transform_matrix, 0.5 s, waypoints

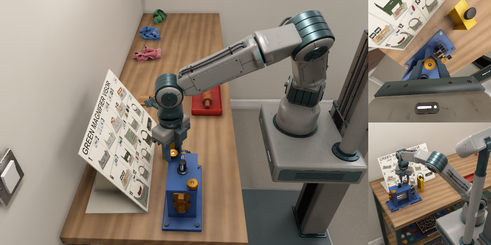R 503 276 1025, -1 0 -100, -61 -79 0, 37. Base. Camera 431 913 1684, 4 -76 -65, -100 -4 -2
matrix: 0.790 -0.613 -0.006 0.503 -0.613 -0.790 0.002 0.276 -0.006 0.002 -1.000 1.025; gripper: 0.037
base: 0.000 0.000 0.000

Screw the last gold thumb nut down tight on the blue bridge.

matrix: 0.861 0.509 -0.005 0.503 0.509 -0.861 0.004 0.276 -0.002 -0.006 -1.000 1.025
